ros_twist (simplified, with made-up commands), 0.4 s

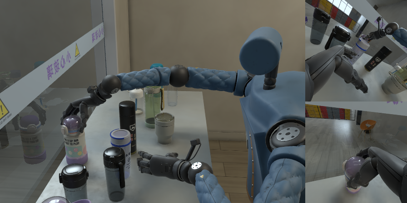R 837 -47 162, 27 42 -87, 85 -53 1, 78, tips 17 1 123, 28 96 125, 6 96 124, -16 89 121. L 502 80 121, 16 -93 -34, -99 -17 0, 96, tips 17 13 122, 29 -106 123, 6 -107 125, -18 -107 121. Camera 427 1038 727, 9 -92 -39, -100 -9 -1

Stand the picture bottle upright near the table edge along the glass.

right_twist: {linear: {x: 0.000, y: 0.000, z: 0.001}, angular: {x: 0.00, y: 0.00, z: 0.00}}
right_gripper: {position: 0.096}
right_thumb: {thumb_x: 0.000, thumb_y: -0.025, thumb_z: -0.002}
right_index: {index_x: 0.003, index_y: 0.019, index_z: -0.002}
right_middle: {middle_x: 0.000, middle_y: 0.020, middle_z: 0.000}
right_ring: {ring_x: -0.004, ring_y: 0.030, ring_z: 0.001}
left_twist: {linear: {x: 0.000, y: 0.000, z: 0.000}, angular: {x: 0.00, y: 0.00, z: 0.00}}
left_gripper: {position: 0.096}
left_thumb: {thumb_x: 0.000, thumb_y: 0.000, thumb_z: 0.000}
left_index: {index_x: 0.000, index_y: 0.000, index_z: 0.000}
left_middle: {middle_x: 0.000, middle_y: 0.000, middle_z: 0.000}
left_ring: {ring_x: 0.000, ring_y: 0.000, ring_z: 0.000}
